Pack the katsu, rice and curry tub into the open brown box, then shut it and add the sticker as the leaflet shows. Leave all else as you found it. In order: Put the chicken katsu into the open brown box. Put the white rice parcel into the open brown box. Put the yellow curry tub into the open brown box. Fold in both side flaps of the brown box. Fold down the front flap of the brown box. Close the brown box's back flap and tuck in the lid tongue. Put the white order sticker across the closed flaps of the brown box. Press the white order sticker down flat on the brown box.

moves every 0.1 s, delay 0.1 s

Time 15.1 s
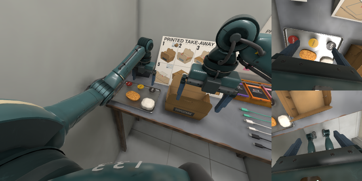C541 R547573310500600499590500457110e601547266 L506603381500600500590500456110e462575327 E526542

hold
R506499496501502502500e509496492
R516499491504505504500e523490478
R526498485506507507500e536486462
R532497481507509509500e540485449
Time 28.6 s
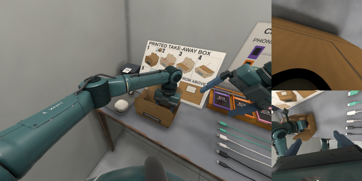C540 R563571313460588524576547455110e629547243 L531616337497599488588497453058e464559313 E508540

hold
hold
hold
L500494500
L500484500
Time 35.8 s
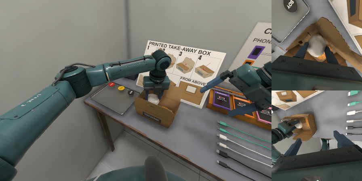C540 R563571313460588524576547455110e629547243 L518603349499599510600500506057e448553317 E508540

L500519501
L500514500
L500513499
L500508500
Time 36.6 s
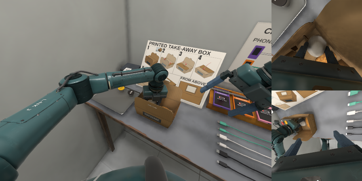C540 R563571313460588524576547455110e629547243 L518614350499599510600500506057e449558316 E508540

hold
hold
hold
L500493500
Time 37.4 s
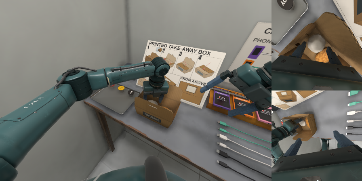C540 R563571313460588524576547455110e629547243 L518605349499599510600500506070e448555317 E508540

L498452499499502500500
L486462508498503500500e494478503
L471480519497503500500e481487502
L460494527496503500500e476494502
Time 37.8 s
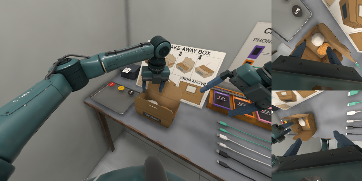C540 R563571313460588524576547455110e629547244 L514588351500600509600500503070e447546318 E508540

L457498530496504500500
L458502530497504500500
L459507530497504500500
L461516530497504501500
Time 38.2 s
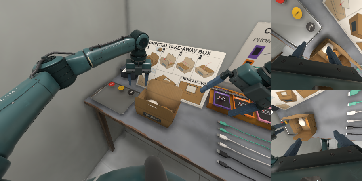C540 R563571313460588524576547455110e629547243 L496588363500600504600500497070e437545318 E508540

L465522530497503501500
L467527530497503500500
L469529529497504500500
L471528527498504500500
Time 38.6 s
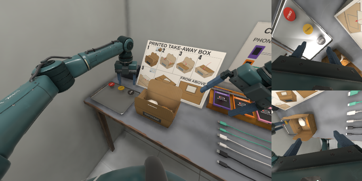C540 R563571313460588524576547455110e629547243 L481598376500600499600500492070e434548318 E508540

L476524524499503500500
L484516516
L493508508500501500500
hold
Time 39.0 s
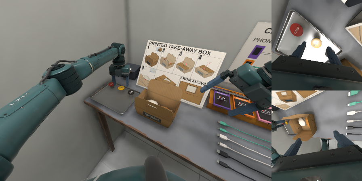C540 R563571313460588524576547455110e629547243 L472607384500600497599499489070e440551318 E508540

hold
hold
hold
L501504500500500501489
L501509499
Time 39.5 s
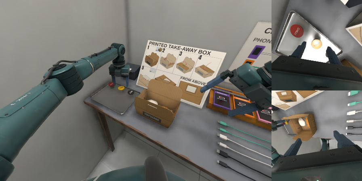C540 R563571313460588524576547455110e629547243 L472607384500600497599500488070e441551318 E508540

L501513499
L500514500
L500514500
L500511500
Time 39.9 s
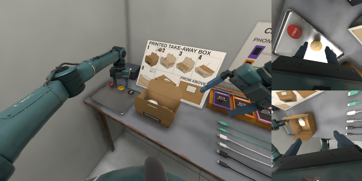C540 R563571313460588524576547455110e629547243 L472612384499600497599500488059e442553318 E508540

L500507500
hold
hold
hold
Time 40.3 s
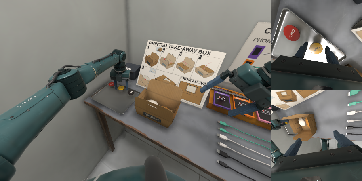C540 R563571313460588524576547455110e629547243 L472615384499600497599500488059e443555317 E508540

R494506505500500500460 L500500500500500500480
R486513510500500500460
R479520515500500500460
R475524518500500500460
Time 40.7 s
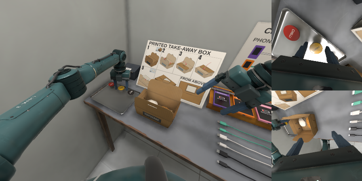C540 R559574316460588524576547455093e628548246 L472615384499600497599500488059e443555317 E508540

R473526519500499500460
R473526519500500500460 L500499500
R476524518500500500460 L500490500
R480519515500500500460 L500479500500501500500
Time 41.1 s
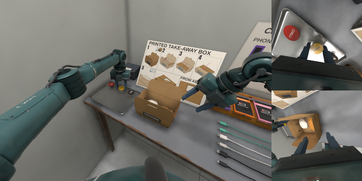C540 R548585323460588524576547455057e624553258 L472614384499600497599500488041e443554317 E508540

R488511509500500500460 L501466497500504500500e490481502
R495504503500500500460 L503459490500506500497
R499501500501500500465 L506462478500507501500
L508470466500507501500
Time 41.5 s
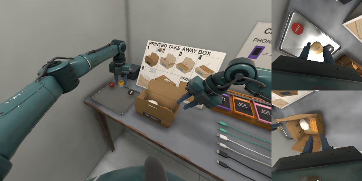C540 R544589327460589523576546455021e620556264 L473600382499600497598501482041e438548318 E508540

L510475458500507501500
L511476454500507500500
L517479454499507500500
L524483456499508501500
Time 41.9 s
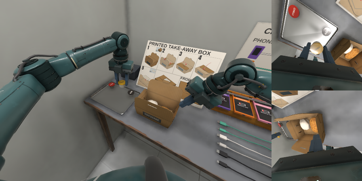C540 R544590326460588524576547456000e620556264 L478589364498600498596502472041e425546317 E508540

L534489461499508501500e509488503
L541495466499508501500e520485503
L545499470500507501500e527492504
L547501472500507500500e534498504
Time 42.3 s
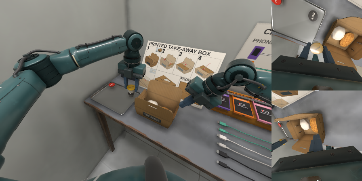C540 R544590327460588524576547456000e620556264 L493586348496600498592503461041e427543317 E508540

L543500475500507500500
L537500478500506500500
L524499486500504500500
L512500493
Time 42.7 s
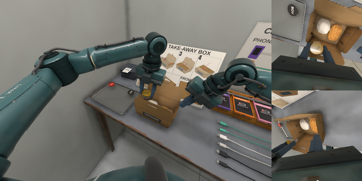C540 R544589326460588524576547456000e620556263 L510585338495600499588504453041e440542318 E508540

hold
hold
hold
L501513500
L502528499500501500500
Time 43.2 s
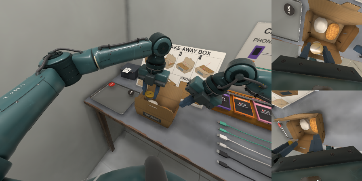C540 R544589326460588524576547456000e620556263 L511585338495600499588504452041e443542318 E508540

L502539499
L501541499
L500540499e500518499
L500536500e498515498
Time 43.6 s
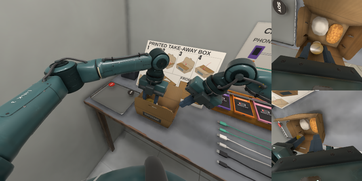C540 R544589326460588524576547456000e620556263 L512599337495600499587504452041e443549318 E508540

L500527501
L500520500
L500515500
L500513499
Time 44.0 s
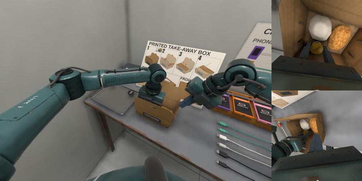C540 R544590326460588524576547456000e620556263 L512612337495600499587504452041e443555317 E508540

L500508500
hold
hold
L500501500500500500507
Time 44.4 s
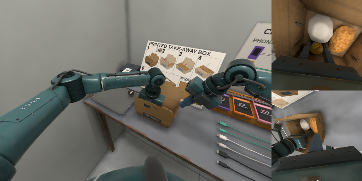C540 R544590326460588524576547456000e620556263 L512616337495600499587504452041e443557317 E508540

hold
hold
hold
L500498500
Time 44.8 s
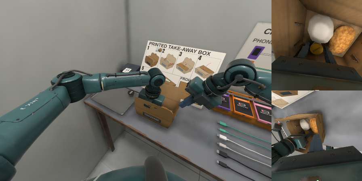C540 R544590326460588524576547456000e620556263 L512616337495600499587504452048e443557317 E508540

L500491500
L500482500
L500473500
L500467500
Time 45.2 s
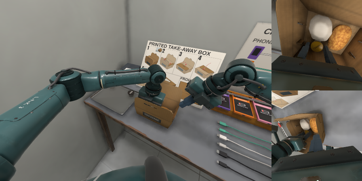C540 R544590326460588524576547456000e620556263 L512611337495600499587504451048e443556317 E508540

L500461500
L500456500e501475502
L500456500
L500461500
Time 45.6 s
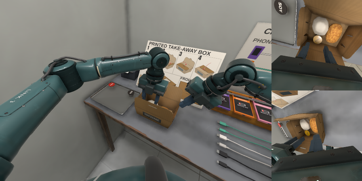C540 R544590326460588524576547456000e620556263 L512593337495600499587504452048e442547318 E508540

L500476500
L500489500
L500497500
L500498500
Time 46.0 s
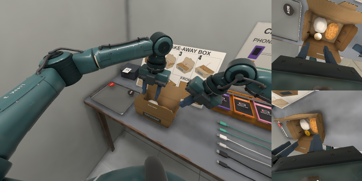C540 R544589326460588524576547456000e620556263 L512584337495600499587504452048e443541318 E508540

hold
hold
hold
L497503507497500495460
L493505513494501489460
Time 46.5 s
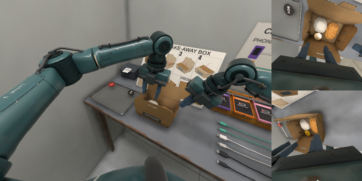C540 R544589326460588524576547456000e620556263 L512584337495600499587504452048e443541318 E508540

L489507517493501486460
L489507518493500485467
L489507518492500485500
L489507518492500485500
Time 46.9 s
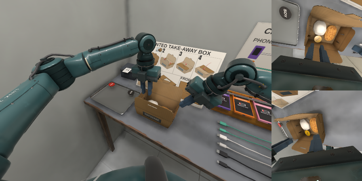C540 R544589326460588524576547456000e620556263 L508586343513599490586484451015e434547318 E508540

L489507518493500485500
R500501501 L490507517493500485500
R500509502 L493511512494501488500
R499517503 L497516507496501493500
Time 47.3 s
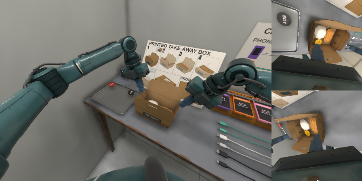C540 R544590327460588524576547456000e620556264 L503589351534592480579460454000e427554317 E508540

R498519503 L501516502498500497500
R496515503 L504513499
R493510503 L507509496e502502500
R491509504499500500500 L509510495e502500500
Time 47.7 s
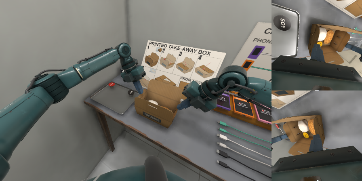C540 R543596328459588524576547456000e619559264 L503595353541588476576453456000e427558316 E508540

R490512505 L510512494500500501500e503503500
R490514505 L508514495
R492514504 L507513496
R493510504 L507510496
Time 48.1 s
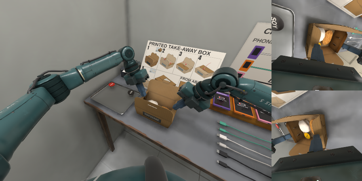C540 R539598330459588524576547456000e617560267 L507598350541588476576453455000e428559316 E508540

R495510503 L506510496
R497512502 L504512498
R499512501 L501512499
R500511500 L500511500
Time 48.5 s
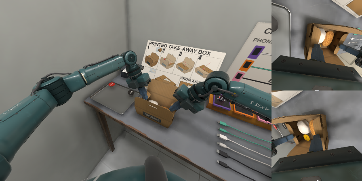C540 R537603331460588524576547455000e615562269 L509602349540588476576453455000e429561316 E508540

R500507500
L500503500
hold
hold
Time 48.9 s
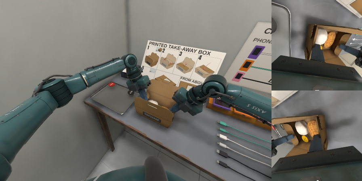C540 R537606331459588524576547455000e615563269 L509605349540588476576453455000e429562315 E508540

R502489499 L498489501
R504477498 L496477502
R505471498499503499500e504484501 L496469500503500498500
R506473499498508499500 L498469497507500496500
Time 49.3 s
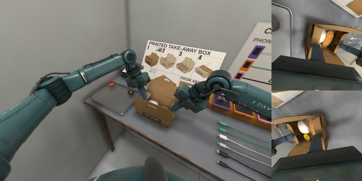C540 R538600331460588524576547455000e616562268 L508599350541588477576453455000e428560316 E508540

R507477500497513498500 L500470494511500493500
R507480501497516497500 L502471491514500491500
R506480502496517497500 L502473488516500491500
R506480502496518497500 L501475485516500491500
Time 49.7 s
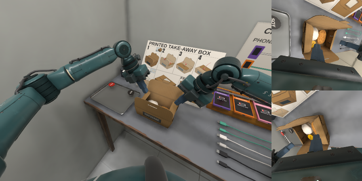C540 R541590331468591527567542439000e616556270 L508586346550586492571454447000e420558314 E508540

R507481502496518496500 L499480479515500490500e470500489
R507482501496517496500 L497486471515501490500e467502486
R507481501496517496500 L494492463515501491500
R507482501497517497500 L493497459513500492500
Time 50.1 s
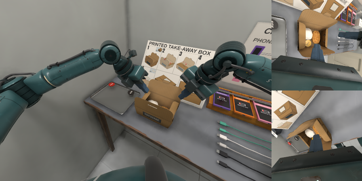C540 R544582332480594528551535421000e614551273 L508578336561578512565459437000e408557310 E508540

R504488501498512498500 L495499471508500494500
R502496501 L499500488
R501499501499501500500 L500501498501500499500
R501499500499501500500 L500501498
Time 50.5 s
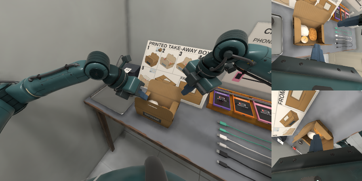C540 R545578332486595528540531414000e612547276 L506577326566573520563461433000e399559305 E508540

hold
hold
hold
R499497506498506500525 L500505503500502500500
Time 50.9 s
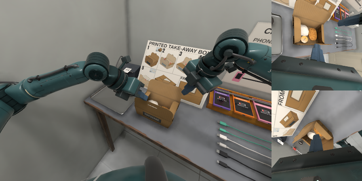C540 R545577332487595528540531413000e612547276 L506577326566572520563461433000e399560304 E508540

R498493512496512500500 L500510506500503500500
R496492515495515500500 L500511507
R496492516495516500500 L502507505
R496494516495516500500 L505504506
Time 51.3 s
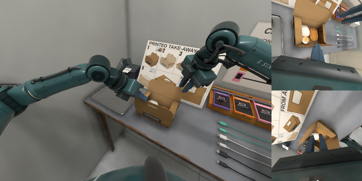C540 R544575337491597524524525406021e608545281 L506581328567572518561461431000e399561304 E508540

R496495517495516501500 L507504510
R495498517494516501500 L509505514
R495499517494517500500 L511506515
R494500517495517500500 L511509516
